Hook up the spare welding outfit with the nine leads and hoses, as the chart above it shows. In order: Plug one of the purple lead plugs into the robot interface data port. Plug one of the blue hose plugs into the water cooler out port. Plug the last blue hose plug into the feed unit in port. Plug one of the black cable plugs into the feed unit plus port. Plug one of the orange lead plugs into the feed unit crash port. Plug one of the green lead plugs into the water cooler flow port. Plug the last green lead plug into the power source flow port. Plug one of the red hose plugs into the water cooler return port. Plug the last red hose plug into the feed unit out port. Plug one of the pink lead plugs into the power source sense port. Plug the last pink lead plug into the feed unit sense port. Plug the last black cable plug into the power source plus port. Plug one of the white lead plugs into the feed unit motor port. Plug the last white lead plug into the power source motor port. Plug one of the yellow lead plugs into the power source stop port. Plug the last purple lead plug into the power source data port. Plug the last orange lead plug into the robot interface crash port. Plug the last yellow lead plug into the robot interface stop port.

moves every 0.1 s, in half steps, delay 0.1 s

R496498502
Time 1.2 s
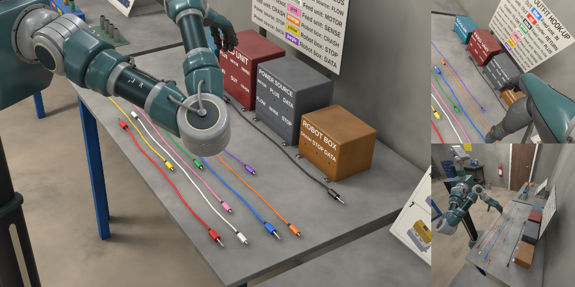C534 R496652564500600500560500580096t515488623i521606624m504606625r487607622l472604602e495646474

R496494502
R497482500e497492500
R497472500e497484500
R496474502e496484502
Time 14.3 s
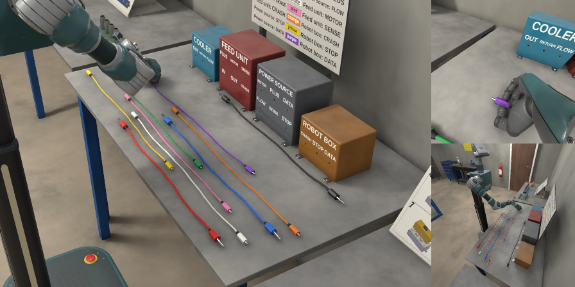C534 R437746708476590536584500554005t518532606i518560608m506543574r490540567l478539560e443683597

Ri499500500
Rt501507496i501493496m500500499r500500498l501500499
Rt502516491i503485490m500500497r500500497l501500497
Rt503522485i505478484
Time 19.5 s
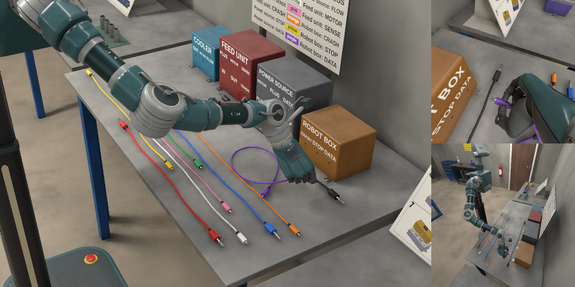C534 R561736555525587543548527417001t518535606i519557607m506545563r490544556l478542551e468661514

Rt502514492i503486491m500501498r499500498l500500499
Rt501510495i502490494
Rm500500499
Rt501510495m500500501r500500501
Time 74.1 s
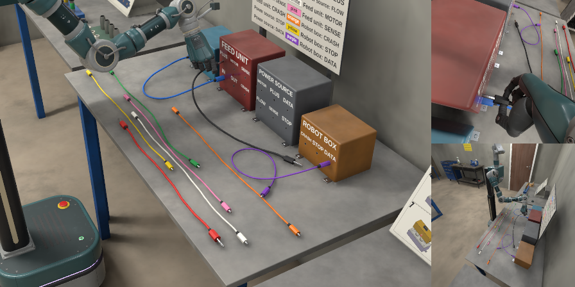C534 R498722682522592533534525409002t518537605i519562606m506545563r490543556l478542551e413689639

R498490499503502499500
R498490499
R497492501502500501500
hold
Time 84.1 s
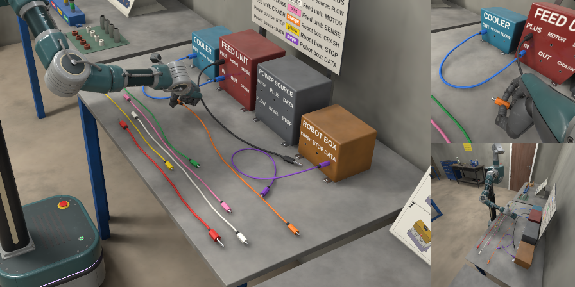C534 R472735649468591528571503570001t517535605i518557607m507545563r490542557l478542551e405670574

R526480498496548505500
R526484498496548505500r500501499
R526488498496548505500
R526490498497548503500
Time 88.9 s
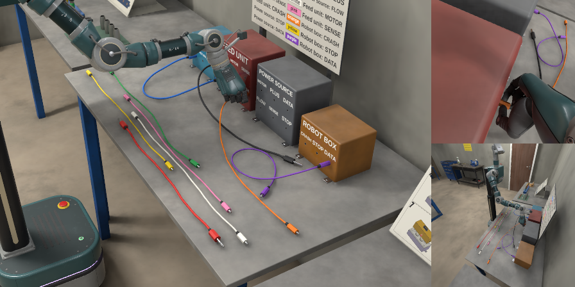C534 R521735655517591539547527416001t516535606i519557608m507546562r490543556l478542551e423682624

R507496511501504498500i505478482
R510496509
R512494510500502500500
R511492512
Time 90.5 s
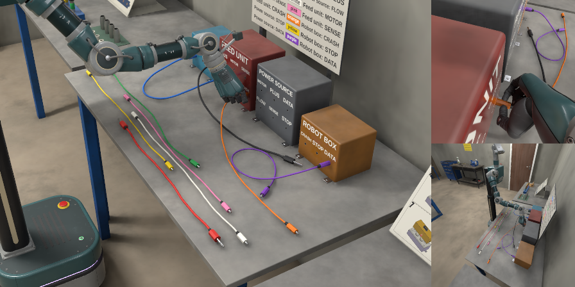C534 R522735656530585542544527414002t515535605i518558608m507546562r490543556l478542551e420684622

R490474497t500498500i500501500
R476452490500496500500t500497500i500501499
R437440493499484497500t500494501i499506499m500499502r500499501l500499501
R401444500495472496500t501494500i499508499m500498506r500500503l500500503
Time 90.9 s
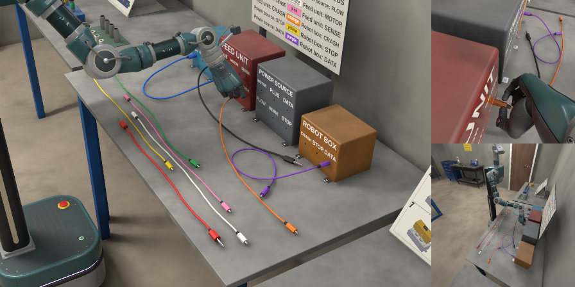C534 R516727656529585543548526416007t515531606i518561608m507545562r490543556l478542551e416686615

R381458517495464496500m500498507r500499504l500499504e441518422
R380472533495460496500t502498500m500499507r500499503l501497504e444512432
R381486551495456496500m500500506r500497504l501498505e450510446
R386492563495454496500r500498504e458508460
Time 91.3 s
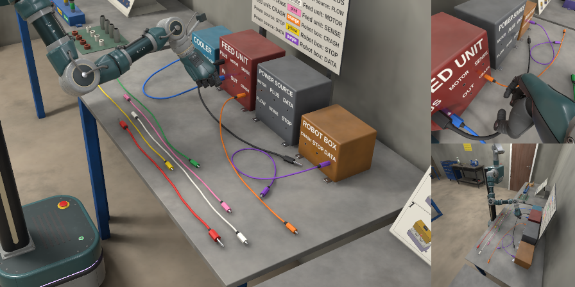C534 R494720660521586546567521429014t516527606i517567607m507543570r490542560l478540556e406689603

R388496570494452494500m500500503r500499505e466504468
R389500574494450494500r500500502l501500502e470502476
R391500575495450494500r500500502e475502480
R393500573498450493500e480502483
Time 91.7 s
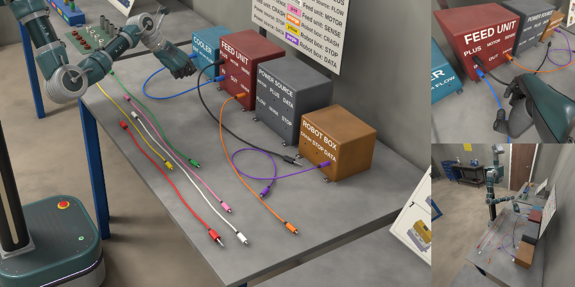C534 R471720675509588547588515456014t517527606i517567607m507543574r490540565l479539559e398691597

R393500573498450493500e485502489
R391500575498450493500e487502496
R391498575499450491500e491504501
R391500573499452491500e493506508
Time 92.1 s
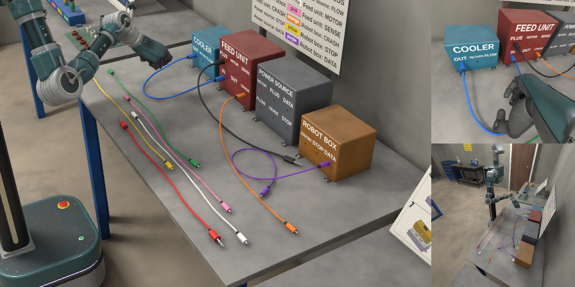C534 R445720693496589545600507495014t517527606i517567607m507543574r490540566l479539560e393692595

R393502573500452492500
R392504575502454492500
R391516573502456494500
R395532568502458494500e488514526
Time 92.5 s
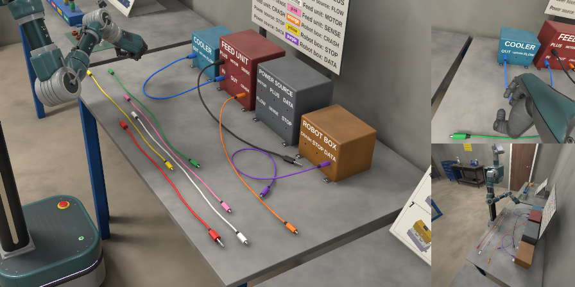C534 R425721707488590543597502524014t517527606i517567607m507543574r490540566l479539560e392694599

R409552555502464494500e488512519
R425564544502470494500e487510515
R452562525501480496500
R478548510501490498500
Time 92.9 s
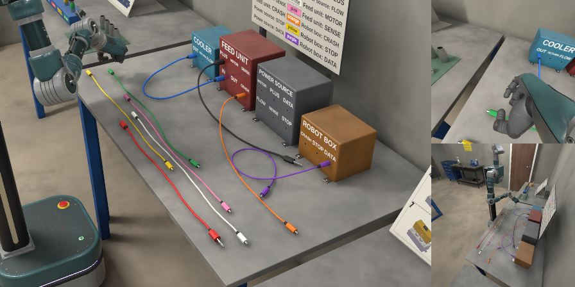C534 R407732718481590539588498548014t517527606i517567607m507543574r490540566l479539560e389697604

R493528502
hold
hold
hold
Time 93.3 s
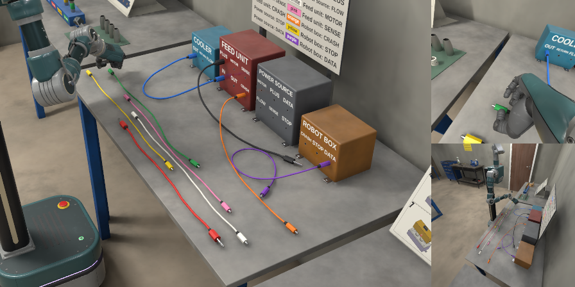C534 R406737719481590539587497550014t517527606i517567607m507543574r490540566l479539560e387698604

R501512498499498504500
R503528497498496506500
R503534497
R499532497
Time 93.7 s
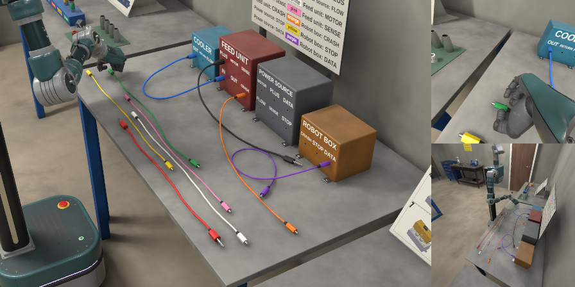C534 R407742718478590538586500551014t517527606i517567607m507543574r490540566l479539560e388697604

R496524501
R497516501
R497510501
hold
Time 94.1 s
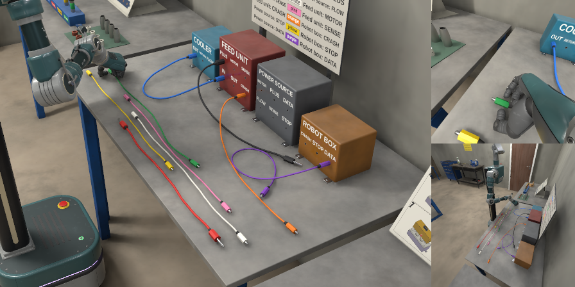C534 R406746718478590538586500551014t517527606i517567607m507543574r490540566l479539560e387698604

R498500499
hold
hold
Rm499500501
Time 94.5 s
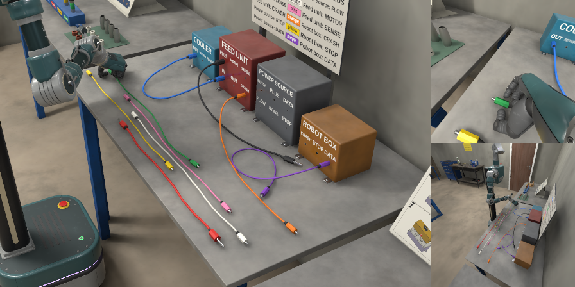C534 R406746718478590538586500551014t517527606i517567607m507543574r490540566l479539560e387698604

Rt500502500i500498500
Rt500505500i500496500
Ri500496500
Ri500495500
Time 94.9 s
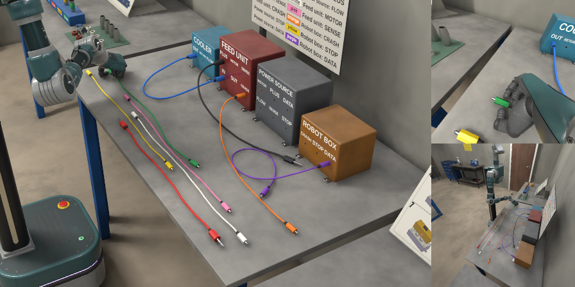C534 R406746718478590538586500551010t517529606i517565608m506543574r490540566l479539560e387698604

Ri501495500
Ri501495500
Rt501502500i501495500
Rt500503500i500495500
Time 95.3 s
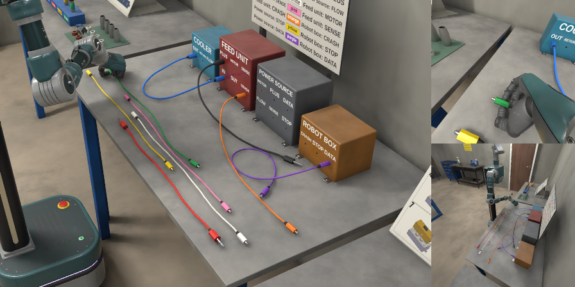C534 R406746718478590538586500551004t517532606i519560608m506543574r490540566l479539560e387698604

Rt500503500i499500500
Rt500503498i500496497m501500499l500500499
Rt502512493i503487492m501500497r500501498l500500498
Rt503520487i505479486r500500497l500500497
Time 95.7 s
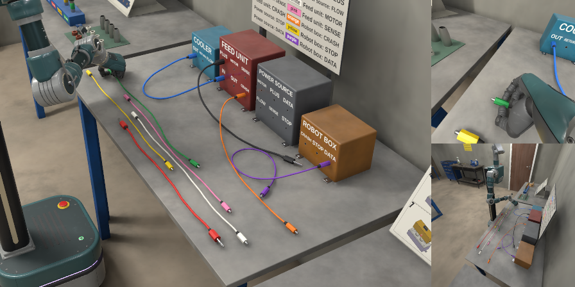C534 R406746718478590538586500551001t517534606i519558607m506543573r490540565l479539559e387698604

Rt503522486i504479485m500500497l501500497
Rt503522487i501480487m500500497r500500497
Rt503517491i503484491m500500497r500500497l501501498
Rt502512494i502487494m500500497l501500498
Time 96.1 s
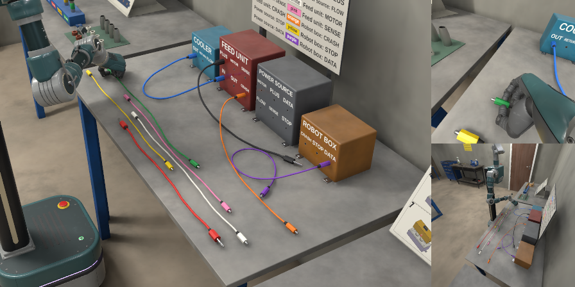C534 R406746718478590538586500551000t517535605i519557607m507543570r490540562l479539556e387698604

Rt502510495i502490495m500500497r500500497l500500498
R497498501m500500497l500500498
R497488501m500500497r500501497l500500498
R500474500500502500500
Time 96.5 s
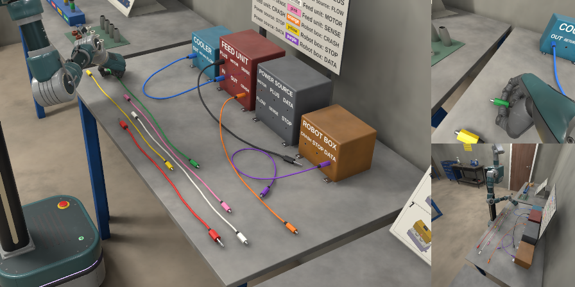C534 R406745718478590538586500551001t517535606i521557608m507543566r490540559l479540553e387698604

R511454497499510502500i499489494m500501498r500501498l500501498e509496497
R526440491497520503500e508498502
R544438487496532505500e501502509
R557446484496540505500t502512493i502488493m500501499r500501499l500501499
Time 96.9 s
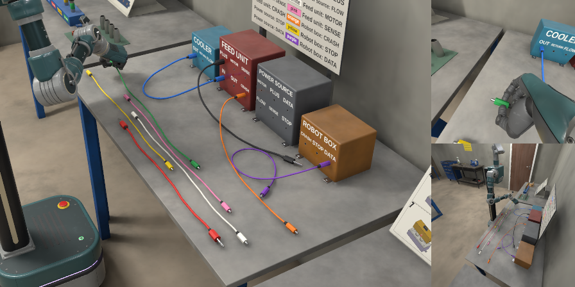C534 R412734716481590539592503538001t517535606i518557608m507544564r490541557l478541551e388698605

R564460482494544506500t503514492i503486492
R567472481494546506500t503517490i503484490r499502499
R567482479496546507500t503519488i501482487
R567488479496546507500t504521486i504481486
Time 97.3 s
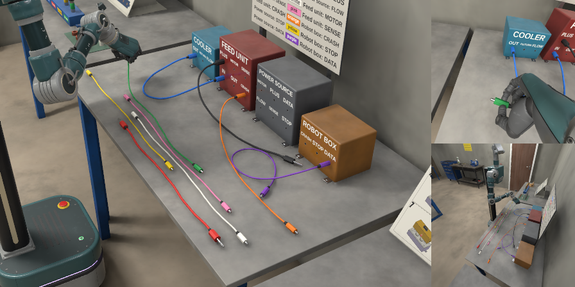C534 R427727712489590542599509506001t518535606i519557608m507545563r490543556l478541551e386700611

R565492481498544508500t503520487i504481487m500500499e502506534
R562496482498544506500t503521487e506504535
R562500482498546506500t503520488e504504539
R562500482498546508500t502516491i503485490m500501499r500501499l500501499
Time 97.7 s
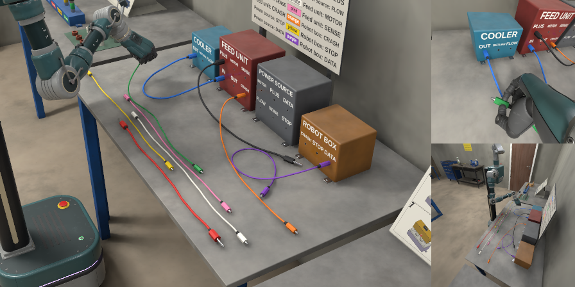C534 R440726708497590543596514478001t518535606i519557608m507545562r490543556l478541551e387701616

R565500481500546508500t501511494i502488493
R567500481500544506500t501512493e518500541
R567502481500544506500t502510495i500489494e538492531
R567502479500546506500t503511494m500499501l501500501e546486527
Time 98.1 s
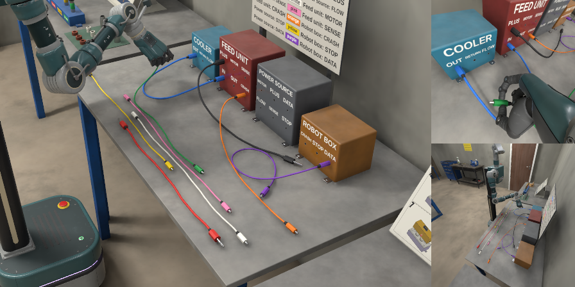C534 R455727704505590543583520448001t516535606i526555607m507546562r490544555l478542550e389701625

R572506479502546507500i495491494e554480523
R574510479503544505500t504511494r500500501e550480528
R576520484503542505500t504512493i499489493e544478533
R569530494503538505500t504515491i500486491e546476533
